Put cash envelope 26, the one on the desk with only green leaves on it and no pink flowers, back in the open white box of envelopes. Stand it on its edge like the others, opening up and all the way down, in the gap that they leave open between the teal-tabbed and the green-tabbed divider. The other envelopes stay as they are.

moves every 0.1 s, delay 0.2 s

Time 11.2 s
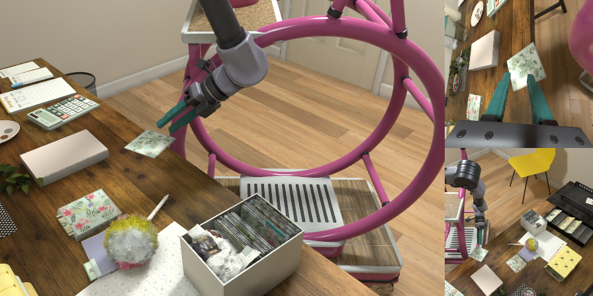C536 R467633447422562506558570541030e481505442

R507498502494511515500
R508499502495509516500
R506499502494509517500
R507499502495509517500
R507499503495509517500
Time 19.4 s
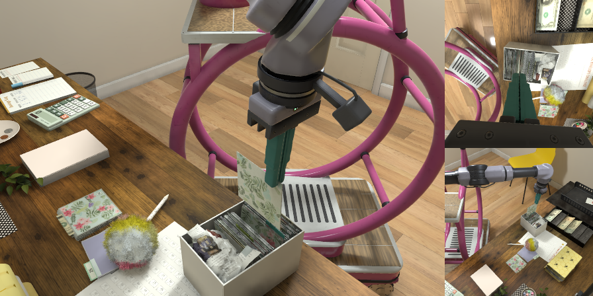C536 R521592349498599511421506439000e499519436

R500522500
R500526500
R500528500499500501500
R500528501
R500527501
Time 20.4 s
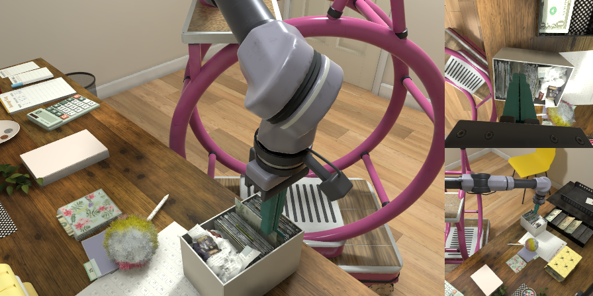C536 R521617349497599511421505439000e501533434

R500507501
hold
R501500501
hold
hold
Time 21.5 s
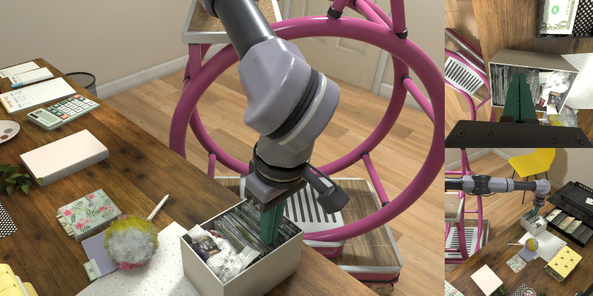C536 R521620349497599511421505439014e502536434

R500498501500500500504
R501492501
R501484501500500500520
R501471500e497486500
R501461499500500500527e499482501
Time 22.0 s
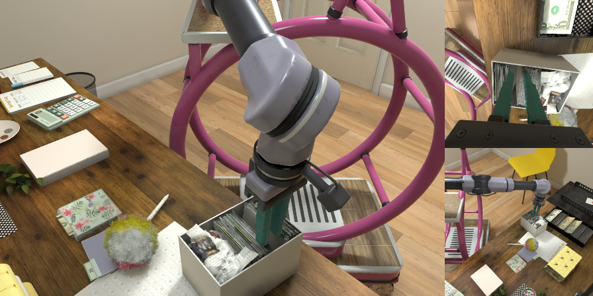C536 R521618349497599511421505439038e502534434

R501453498e502478501
R501450498500500500515
R501455498
R501465499
R501480500
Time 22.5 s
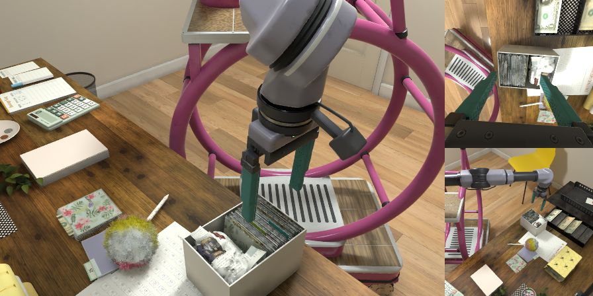C536 R521595347498599511421505439080e503523435

R500492501
hold
hold
hold
hold
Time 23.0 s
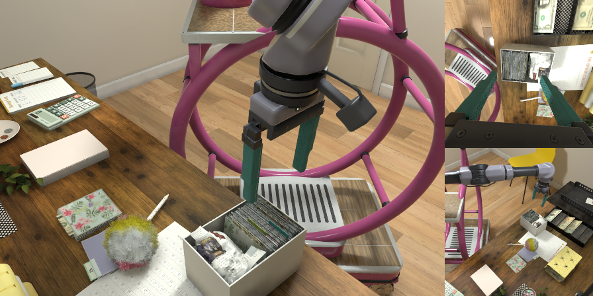C536 R521591347498599511421505439080e504521435

hold
hold
hold
hold
hold
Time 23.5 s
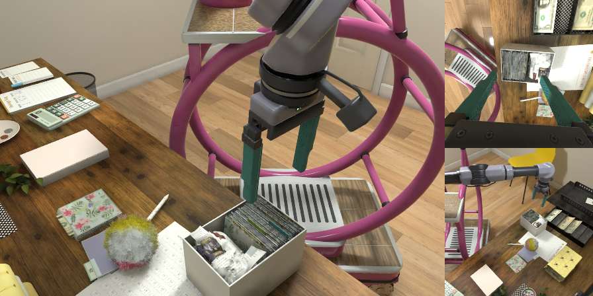C536 R521591347498599511421505439080e504521435

done
